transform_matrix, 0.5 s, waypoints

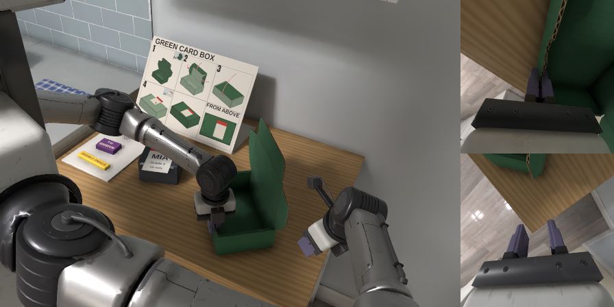R 500 -331 172, 7 40 -91, 98 -17 0, 36. L 452 -76 52, 0 0 -100, 84 -54 0, 3. Base. Camera -54 -564 838, 59 52 -62, 70 -71 7
right matrix: 0.159 0.985 0.069 0.500 0.900 -0.174 0.400 -0.331 0.406 -0.002 -0.914 0.172; gripper: 0.036
left matrix: 0.535 0.845 -0.003 0.452 0.845 -0.535 0.002 -0.076 0.000 -0.004 -1.000 0.052; gripper: 0.003
base: 0.000 0.000 0.000

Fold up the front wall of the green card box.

right matrix: 0.160 0.985 0.069 0.500 0.900 -0.174 0.401 -0.330 0.406 -0.002 -0.914 0.172
left matrix: 0.184 0.983 -0.005 0.454 0.983 -0.184 0.001 -0.112 0.000 -0.005 -1.000 0.052; gripper: 0.028
